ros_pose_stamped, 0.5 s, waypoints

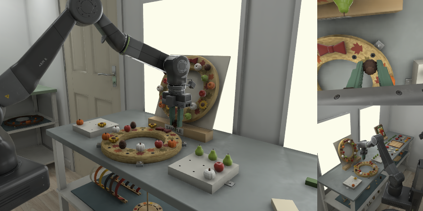R 552 -393 93, 0 0 -100, -24 -97 0, 26. Base. Camera -280 -783 384, 85 48 -23, 49 -87 0
pose: {position: {x: 0.5516, y: -0.3925, z: 0.0932}, orientation: {x: -0.992, y: 0.123, z: 0.002, w: 0.002}}
gripper: {position: 0.0255}
base: {forward: 0.0000, left: 0.0000, turn_left: 0.000}

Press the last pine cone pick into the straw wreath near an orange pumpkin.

pose: {position: {x: 0.5513, y: -0.3995, z: 0.0826}, orientation: {x: -0.992, y: 0.123, z: 0.001, w: -0.001}}
gripper: {position: 0.0155}
